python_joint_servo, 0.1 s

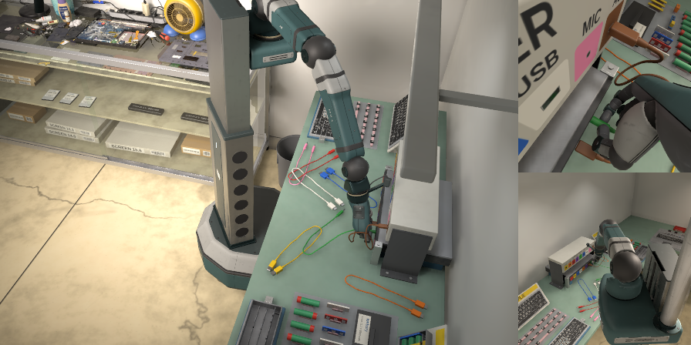R joints 85 85 54 18 48, 158 -679 53, 44 9 -89, -53 -78 -34, 0, tips 16 37 106, 20 55 109, 6 44 64. Torso joints 858. Base. Camera -495 -1496 1255, 24 68 -69, 95 -33 0
arm.servo_j([1.477, 1.482, 0.941, 0.307, 0.845])
arm.gripper.move(0.000)
arm.move_thumb(0.016, 0.037, 0.106)
arm.move_index(0.020, 0.055, 0.109)
arm.move_middle(0.006, 0.044, 0.064)
torso.move(0.858)
base.move(0.000, 0.000, 0.000)

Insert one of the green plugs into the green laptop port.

arm.servo_j([1.479, 1.476, 0.949, 0.304, 0.843])
arm.gripper.move(0.007)
arm.move_thumb(0.017, 0.029, 0.107)
arm.move_index(0.018, 0.065, 0.108)
arm.move_middle(0.006, 0.044, 0.070)
base.move(0.000, 0.000, 0.002)
